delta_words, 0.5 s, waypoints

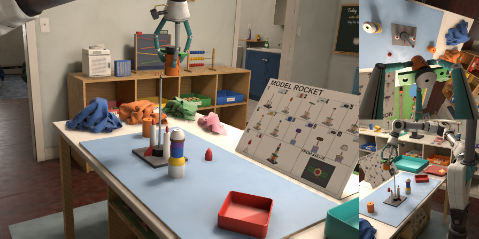R -18 126 1132, -5 94 35, -16 -35 92, 44, tips 0 -24 198, 27 15 199, -26 15 199. Camera 456, 1 27 96, 100 -4 0

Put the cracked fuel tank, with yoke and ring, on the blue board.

R right 43 down 116 away 57 ccw 15 close 15t500508498i471492491m529493491
